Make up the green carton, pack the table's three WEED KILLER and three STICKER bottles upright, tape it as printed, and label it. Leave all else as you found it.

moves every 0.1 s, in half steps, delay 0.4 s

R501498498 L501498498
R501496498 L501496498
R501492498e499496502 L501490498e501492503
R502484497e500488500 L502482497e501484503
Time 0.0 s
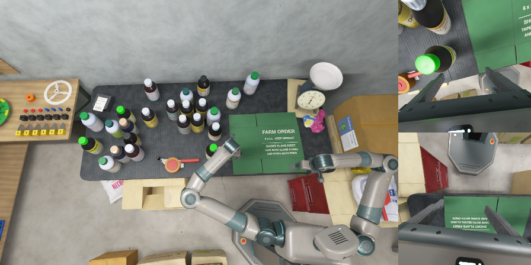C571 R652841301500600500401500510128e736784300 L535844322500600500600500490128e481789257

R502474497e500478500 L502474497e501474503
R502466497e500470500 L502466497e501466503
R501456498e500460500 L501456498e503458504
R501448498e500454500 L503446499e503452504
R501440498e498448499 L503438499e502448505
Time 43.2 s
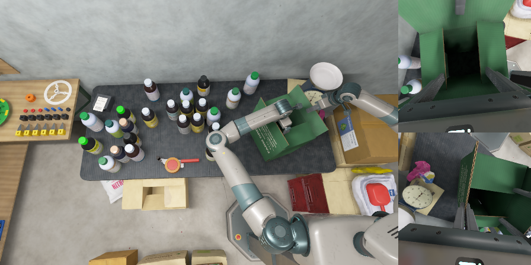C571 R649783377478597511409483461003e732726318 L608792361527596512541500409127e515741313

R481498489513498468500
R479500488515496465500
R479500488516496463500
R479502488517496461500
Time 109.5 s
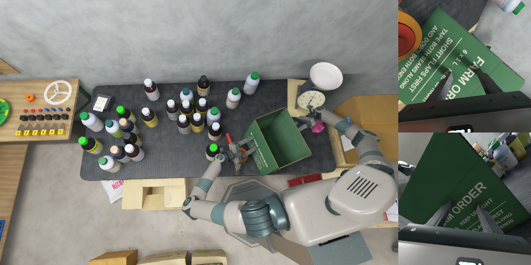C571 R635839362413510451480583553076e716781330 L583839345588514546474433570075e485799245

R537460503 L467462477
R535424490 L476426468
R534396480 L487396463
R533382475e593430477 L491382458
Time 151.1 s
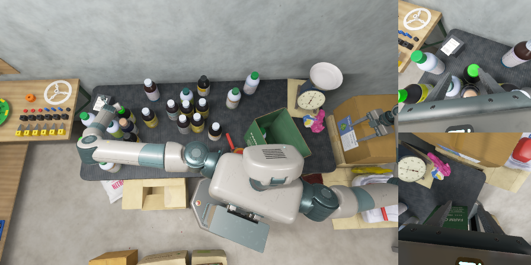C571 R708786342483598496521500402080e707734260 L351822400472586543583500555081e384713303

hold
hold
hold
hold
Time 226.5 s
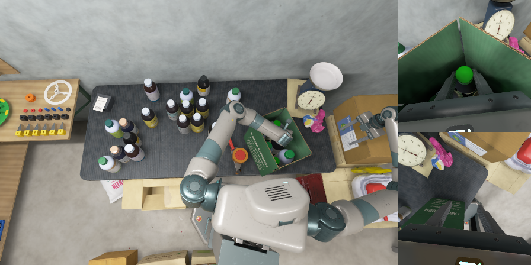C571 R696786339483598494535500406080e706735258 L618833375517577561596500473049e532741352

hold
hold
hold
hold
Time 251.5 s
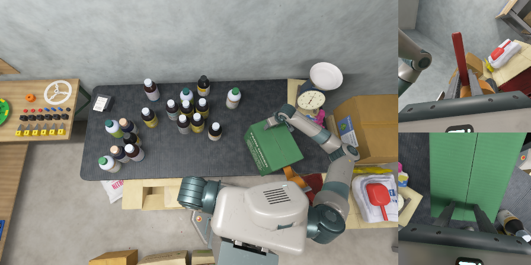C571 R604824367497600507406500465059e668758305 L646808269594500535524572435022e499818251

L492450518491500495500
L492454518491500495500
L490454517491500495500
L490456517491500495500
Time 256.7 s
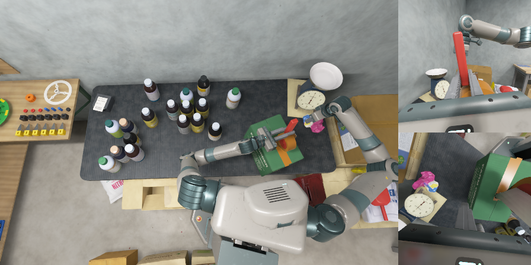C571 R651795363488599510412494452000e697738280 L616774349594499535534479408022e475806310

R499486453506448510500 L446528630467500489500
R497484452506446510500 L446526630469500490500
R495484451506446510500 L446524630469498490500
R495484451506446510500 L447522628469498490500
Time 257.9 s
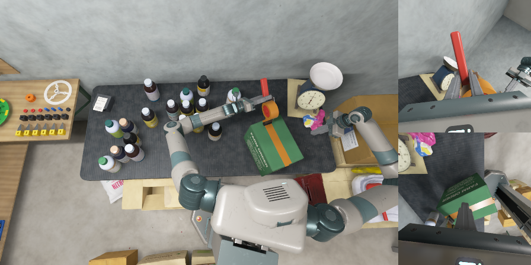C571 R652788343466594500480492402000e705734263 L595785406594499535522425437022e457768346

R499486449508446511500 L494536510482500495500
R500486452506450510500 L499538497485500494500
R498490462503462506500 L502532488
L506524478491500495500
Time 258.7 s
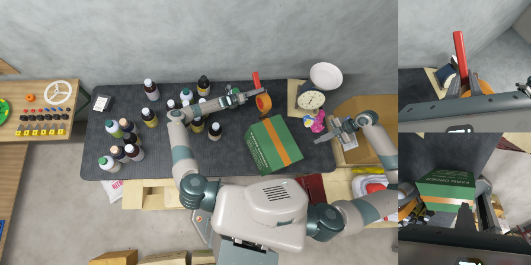C571 R652785329461591486533500406000e706734258 L590795418594500535518414452022e462762351

L505540482502500501500
L507540479503502502500
L511516467513502505500
L515488456523502508500
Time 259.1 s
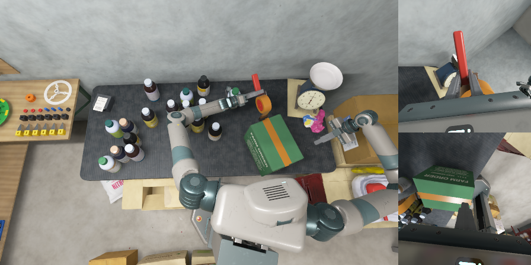C571 R652785329461591485535500406000e706734258 L590798417593500536518414452022e462764349

L520462444531502510500
R497496496 L520448440534500512500
L519442437535502511500
L517442441534502510500
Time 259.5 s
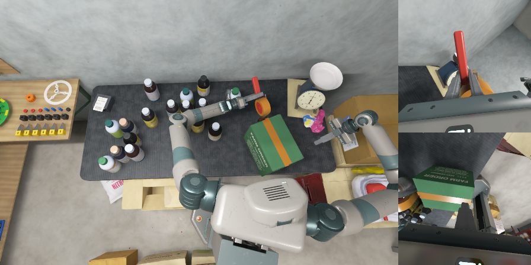C571 R652785329461591485535500406000e706734258 L592803415593500536521418446022e463768347

L513454457524502506500
L507470474
L497482501501500498500
L487488523495500497500
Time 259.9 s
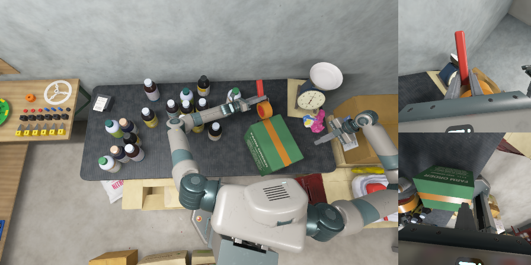C571 R652784328461591485535500406000e706734258 L595797407593500536527432431023e459774342

L481490542491500495500
L475490553491500495500
L475492557490500497500
L477492554490500497500
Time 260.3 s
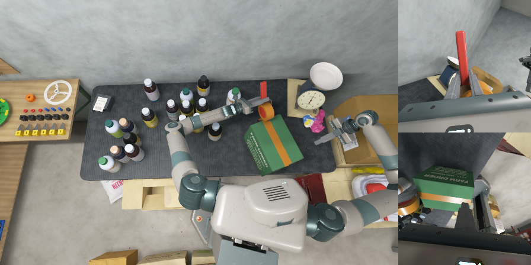C571 R652784328461591485535500406000e706734258 L596793404593500536528439426023e458775341

L481492538
L488494521
hold
hold
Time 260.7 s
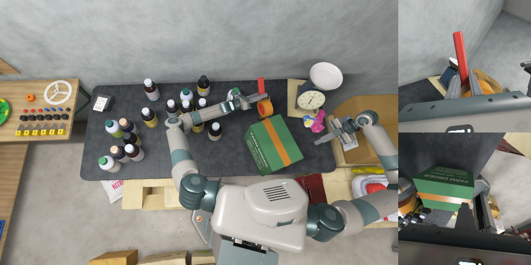C571 R652785328461591485535500406000e706734258 L593792412593500535527435429022e459767347

hold
hold
hold
L497496496
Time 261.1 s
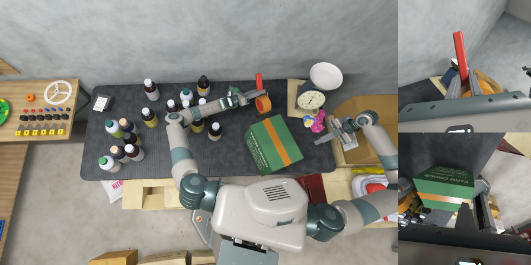C571 R652784328461591485535500406000e706734258 L591792416593500535527434430022e459764349

L497496494
hold
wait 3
L458474488495502497500
L421452477490502497500
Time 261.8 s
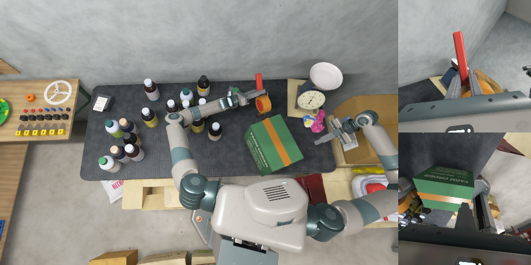C571 R652785328461591485535500406000e706734258 L591792416593500536527434430022e459764348

L388436467491502504500
L379436458494500515500
L390448455502500529500
L405462453508500539500
R499498497 L416474453511502545500
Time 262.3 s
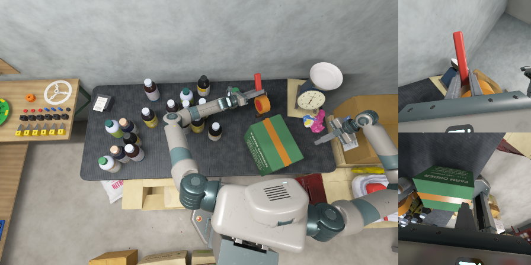C571 R652785329461591485535500406000e706734258 L585789414594501535526432431022e450761347

L419480452512504548500
L416482449511504550500
L411484446511506550500
L405490440510508552500
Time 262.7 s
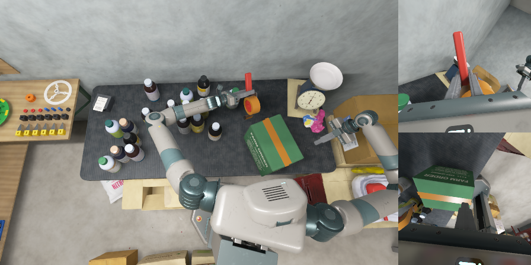C571 R651784328461591485535500406000e706734258 L569781408592514535536438431022e432748344

L400498437508510551500
L396512432508510551500
L392524431508512551500
L388534426506514551500
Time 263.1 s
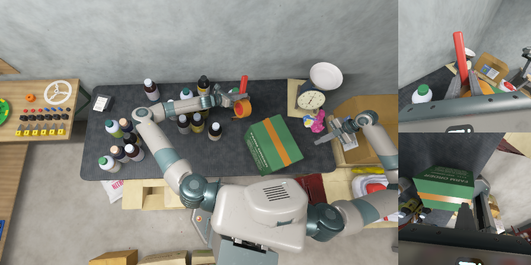C571 R652784328461591485535500406000e706734258 L556779401587535535549454426022e422728343

L386538420506516551500e468422464
L382540416503516552500e454458451
L381540410501518551500e444496441
L378544407500520548500e442516436
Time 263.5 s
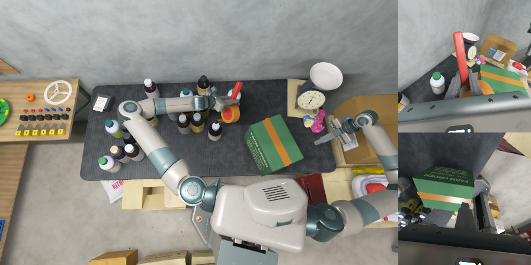C571 R652784328461591485535500406000e706734258 L541781391577555533554472421022e415709339

Re497504505 L377550404499522547500e446522437
L380562403497524546500e449530439
L383572402496524544500
L387580403494524543500
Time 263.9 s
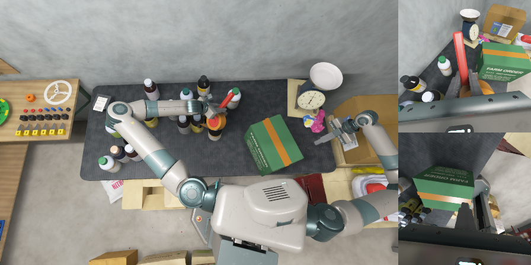C571 R652784328461591485535500406000e706734258 L523787379562573529553489416022e407705330

Re499500506 L391584404495524541500e470534456
L392584405494524540500
L393586404492524539500
L396588403490524538500e479534463
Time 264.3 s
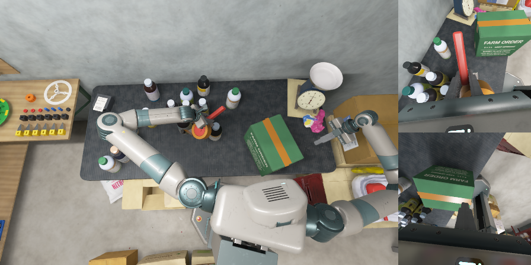C571 R651784328461591485535500406000e706734259 L506796365546586522543500410022e399709320

L399590402488524537500e485530473
L402592401488524534500e488536473
L403590402488526534500e493534480
L408592403487526532500e496532486
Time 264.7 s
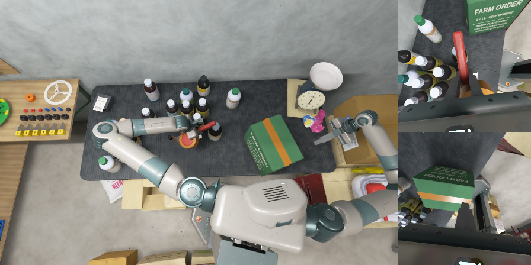C571 R651784328461591485535500406000e706734259 L490810351531594515531505405022e394714312

L413594406487524532500e502536497
L428604421488520525500e514544512
L446616437491514520500
L465630460493510512500
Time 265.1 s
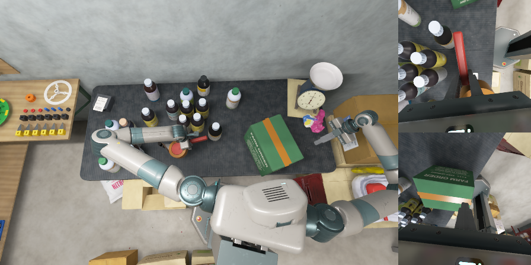C571 R651784328461591485535500406000e706734259 L475824336515599507517504402022e392720308

L483638477
L492644489
L498646495
L500648496e567592556
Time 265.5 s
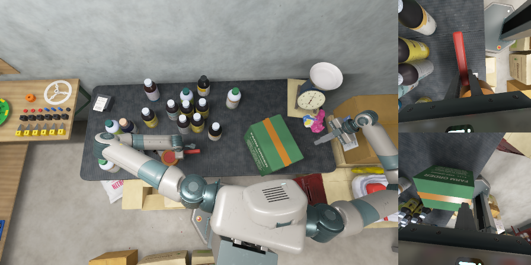C571 R651784328461591485535500406000e706734259 L464841325503600501507500400022e394727310

L500644496
L500616496
L497582496
L499552497
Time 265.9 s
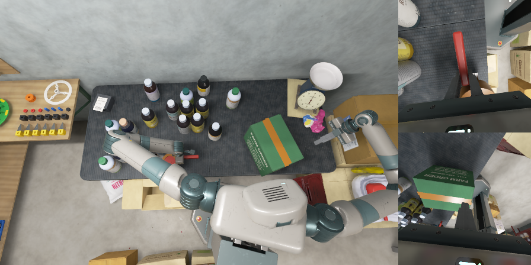C571 R651784328461591485535500406000e706734259 L462864323502600499505499400022e402739317

L499538497
L499524497
L501514498503500504530
hold
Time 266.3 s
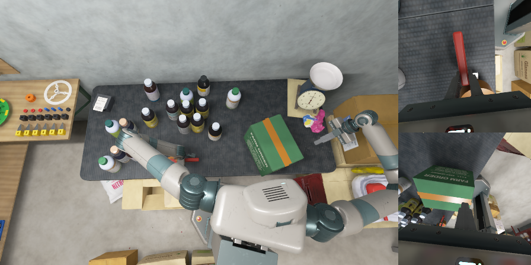C571 R651784328461591485535500406000e706734259 L463882323502600499505499400022e408749321

hold
hold
hold
hold
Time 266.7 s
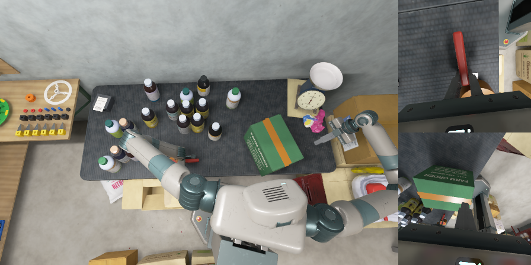C571 R651784328461591485535500406000e706734259 L463886323501600500505500400039e410752322

L498458499
L498416499
L492378502
L487364502500500500494
L470364508
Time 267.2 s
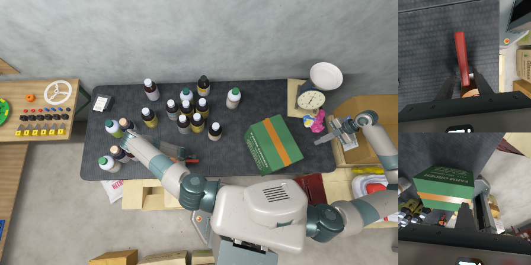C571 R652784328461591485535500406000e706734259 L463886323500600500505500400052e410752322

L454368513
L436374519
L426380525
L421382527
